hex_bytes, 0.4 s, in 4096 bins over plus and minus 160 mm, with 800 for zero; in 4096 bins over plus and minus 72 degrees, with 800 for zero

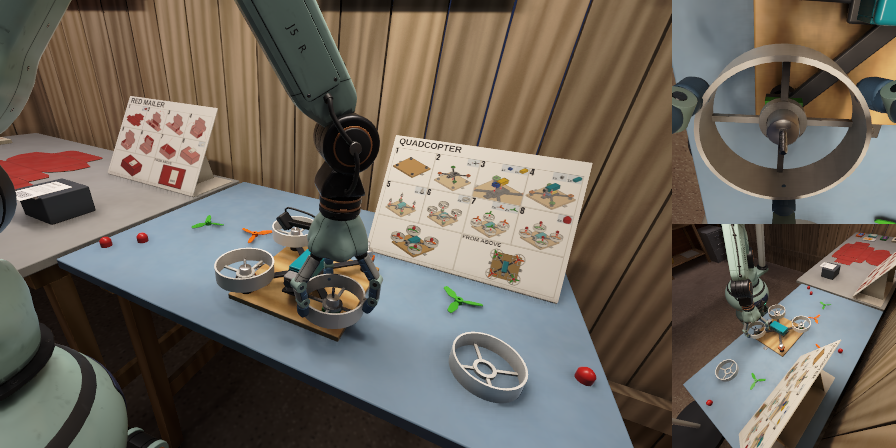R 18 333 408, 0 100 0, 78 0 63, 99, tips 0 -58 146, 49 28 147, -49 28 147. Base. Camera 406, 3 45 90, 100 -7 0

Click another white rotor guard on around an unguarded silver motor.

80080282F80080080065E80072E80A9188A282A6DA8A8827800800800
